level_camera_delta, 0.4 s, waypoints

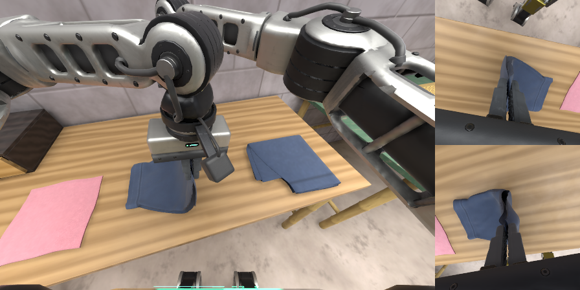R -108 254 384, -11 99 -3, 97 11 23, 5. L -52 253 154, -11 99 -2, -97 -11 -23, 5. Base. Head 0 48. Camera 1336, 0 74 67, 100 0 0

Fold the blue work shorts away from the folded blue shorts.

R488432490500505500502 L480432488500505500502 B500500500
